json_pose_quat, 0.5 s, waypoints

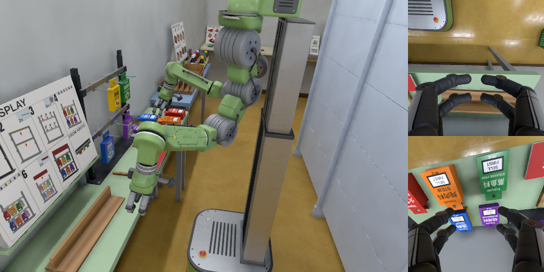R 466 -251 125, 32 -9 -95, 15 99 -4, 80, tips 19 -48 146, 18 48 147, -18 48 147, -18 -48 147. L 322 482 112, 17 0 -99, 0 100 0, 15, tips 18 15 130, 18 -15 131, -18 -15 131, -18 16 131. Base. Camera 75 1075 698, 9 -88 -47, -99 -14 6
{"right": {"position": [0.466, -0.251, 0.125], "rotation": [0.163, 0.070, 0.984, -0.032], "gripper": 0.080, "thumb": [0.019, -0.048, 0.146], "index": [0.018, 0.048, 0.147], "middle": [-0.018, 0.048, 0.147], "ring": [-0.018, -0.048, 0.147]}, "left": {"position": [0.322, 0.482, 0.112], "rotation": [0.086, 0.001, 0.996, 0.000], "gripper": 0.015, "thumb": [0.018, 0.015, 0.130], "index": [0.018, -0.015, 0.131], "middle": [-0.018, -0.015, 0.131], "ring": [-0.018, 0.016, 0.131]}, "base": [0.000, 0.000, 0.000]}

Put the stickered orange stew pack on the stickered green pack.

{"right": {"position": [0.436, -0.331, 0.077], "rotation": [0.000, -0.018, 1.000, 0.003], "gripper": 0.079, "thumb": [0.019, -0.047, 0.146]}, "left": {"gripper": 0.014}}
